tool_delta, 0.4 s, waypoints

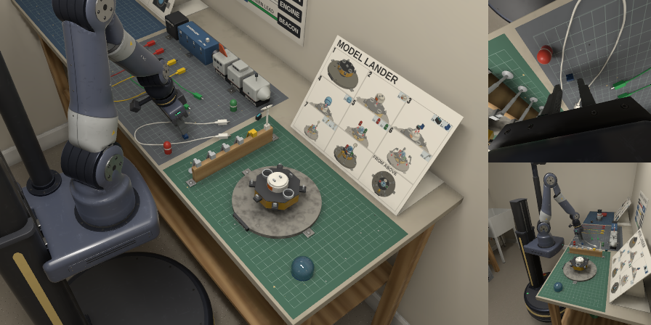R -189 1041 1099, 21 97 14, -56 1 83, 33. Base. Camera 1096, 0 74 68, 100 1 0

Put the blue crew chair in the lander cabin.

R499502538501499503500 B500500500
